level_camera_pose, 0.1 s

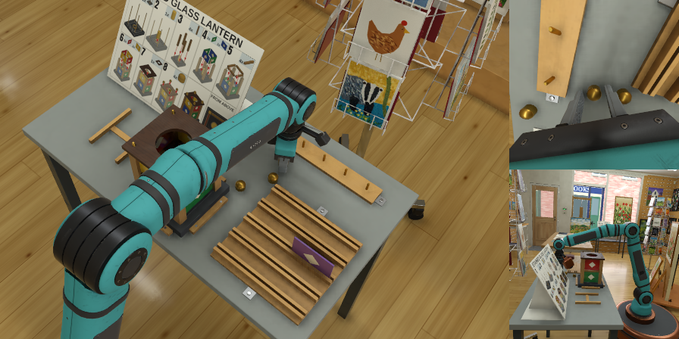R 121 1162 818, 0 100 0, -15 0 -99, 38. Camera 1172, 3 83 56, 100 -4 0
R530790454500600500485500401038

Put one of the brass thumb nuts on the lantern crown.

R530791455500600500485500401038
